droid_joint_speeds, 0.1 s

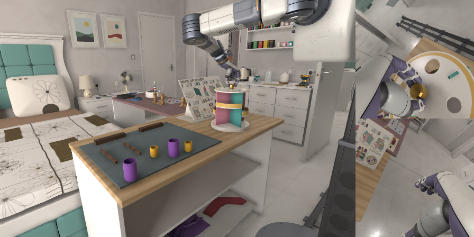R joints 107 96 -66 129 -86 92 -146, 370 -389 542, 0 0 -100, 100 0 0, 96, tips 15 -12 123, 21 106 124, 4 106 125, -13 107 122, -28 104 102. L joints 81 31 -96 90 110 -54 -51, 506 21 250, 0 1 -100, 17 98 1, 24, tips 14 -27 125, 24 -65 126, 6 -66 126, -10 -40 66, -22 -39 60. Torso joints 858. Base. Camera -324 876 403, 82 -49 -29, -51 -86 -3

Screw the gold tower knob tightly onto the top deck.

[0.00, 0.01, 0.00, 0.01, 0.00, 0.00, 0.00, 0.00, 0.000, 0.000, 0.000, 0.000, 0.000, 0.000, 0.000, 0.000, 0.000, 0.000, 0.000, 0.000, 0.000, 0.000, 0.000, 0.01, 0.02, -0.01, 0.04, -0.04, 0.03, 0.10, 0.91, 0.006, -0.074, -0.024, -0.006, 0.034, -0.007, 0.000, 0.032, -0.012, 0.000, 0.000, 0.000, 0.001, 0.001, -0.010, 0.000, 0.000, 0.000, 0.00]
